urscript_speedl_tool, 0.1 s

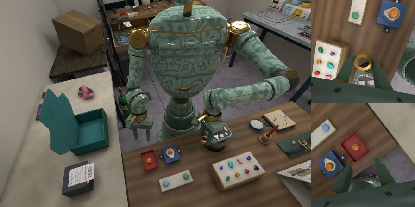R -118 632 352, -3 94 -33, -99 2 15, 49. L 170 608 324, -8 97 -23, -32 19 93, 40. Base. Camera 769, -6 74 67, 100 8 0

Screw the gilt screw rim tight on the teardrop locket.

speedl(in_tool([0.015, 0.172, -0.044, -0.11, -0.06, 0.37]), a=5) # right
rq_move(138) # right
speedl(in_tool([0.199, 0.090, 0.085, -0.26, -0.24, -0.40]), a=5) # left
rq_move(191) # left
set_base([0.000, 0.000, 0.00])
